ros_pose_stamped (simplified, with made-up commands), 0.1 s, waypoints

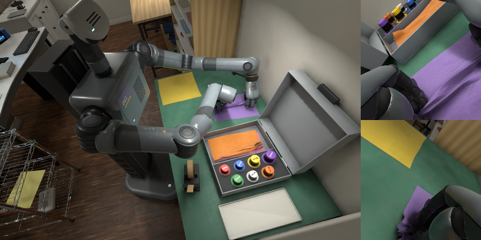R 459 221 777, 2 -9 -100, -25 97 -9, 0, tips 17 42 120, 24 57 123, 6 58 122, -13 40 64. L 613 278 777, -2 8 -100, -25 96 9, 15, tips 17 -30 123, 25 -60 123, 6 -64 124, -13 -41 66. Base. Camera 476 -449 1599, -22 55 -80, 97 19 -13
right_pose: {position: {x: 0.4588, y: 0.2213, z: 0.7766}, orientation: {x: -0.124, y: 0.991, z: -0.044, w: 0.006}}
right_gripper: {position: 0.0000}
right_thumb: {thumb_x: 0.0174, thumb_y: 0.0423, thumb_z: 0.1199}
right_index: {index_x: 0.0244, index_y: 0.0569, index_z: 0.1225}
right_middle: {middle_x: 0.0056, middle_y: 0.0579, middle_z: 0.1218}
right_ring: {ring_x: -0.0131, ring_y: 0.0399, ring_z: 0.0642}
left_pose: {position: {x: 0.6129, y: 0.2784, z: 0.7767}, orientation: {x: 0.128, y: -0.991, z: -0.043, w: 0.006}}
left_gripper: {position: 0.0154}
left_thumb: {thumb_x: 0.0172, thumb_y: -0.0301, thumb_z: 0.1227}
left_index: {index_x: 0.0247, index_y: -0.0603, index_z: 0.1235}
left_middle: {middle_x: 0.0056, middle_y: -0.0638, middle_z: 0.1237}
left_ring: {ring_x: -0.0132, ring_y: -0.0409, ring_z: 0.0664}
base: {forward: 0.0000, left: 0.0000, turn_left: 0.000}

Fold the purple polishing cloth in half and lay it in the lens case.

right_pose: {position: {x: 0.4599, y: 0.2224, z: 0.7757}, orientation: {x: -0.123, y: 0.992, z: -0.034, w: 0.004}}
right_thumb: {thumb_x: 0.0201, thumb_y: 0.0611, thumb_z: 0.1110}
right_index: {index_x: 0.0237, index_y: 0.0477, index_z: 0.1192}
right_middle: {middle_x: 0.0056, middle_y: 0.0500, middle_z: 0.1184}
right_ring: {ring_x: -0.0131, ring_y: 0.0399, ring_z: 0.0619}
left_pose: {position: {x: 0.6139, y: 0.2766, z: 0.7750}, orientation: {x: 0.128, y: -0.991, z: -0.034, w: 0.005}}
left_gripper: {position: 0.0000}
left_thumb: {thumb_x: 0.0186, thumb_y: -0.0477, thumb_z: 0.1174}
left_index: {index_x: 0.0242, index_y: -0.0543, index_z: 0.1216}
left_middle: {middle_x: 0.0056, middle_y: -0.0560, middle_z: 0.1211}
left_ring: {ring_x: -0.0131, ring_y: -0.0405, ring_z: 0.0638}
base: {forward: 0.0000, left: 0.0000, turn_left: -0.001}
